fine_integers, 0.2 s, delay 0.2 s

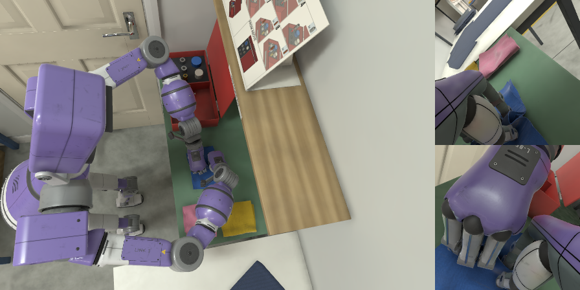R 504 58 16, 0 2 -100, -4 100 2, 0, tips 15 33 124, 21 48 125, 5 49 126, -13 47 122. L 438 54 16, 16 -1 -99, -4 100 -2, 0, tips 14 -37 124, 21 -52 125, 3 -50 127, -13 -48 122. Base. Camera 364 -248 1113, 15 34 -93, 98 -15 11
50402,5820,1626,-593,31364,242,12,1479,3326,12431,2106,4792,12487,462,4884,12615,-1275,4726,12202,43818,5443,1637,-588,29765,-269,0,1427,-3655,12421,2067,-5250,12464,253,-4965,12673,-1278,-4779,12171,0,0,0

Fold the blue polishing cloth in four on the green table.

50346,5715,2005,-667,31382,234,15,1994,7340,10352,1796,2408,11196,513,3438,11781,-1271,4804,12195,43691,5450,2003,-590,29789,-186,0,2005,-7574,10281,1945,-3225,11403,577,-3419,11834,-1247,-4690,12207,2,-7,-1
